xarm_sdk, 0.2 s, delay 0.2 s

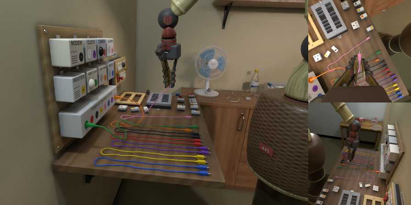R 428 -372 202, -17 -12 -98, -60 80 1, 11. Base. Camera 859 451 405, -38 -87 -31, -92 38 4
arm.set_servo_cartesian([427.7, -371.9, 201.8, 179.7, -12.1, -143.1])
arm.set_gripper_position(68)
base.move(0.0, 0.0, 0.0)

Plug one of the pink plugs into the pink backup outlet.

arm.set_servo_cartesian([481.4, -362.4, 206.8, 179.6, -11.6, -103.8])
arm.set_gripper_position(0)
base.move(-0.1, 0.0, 0.0)
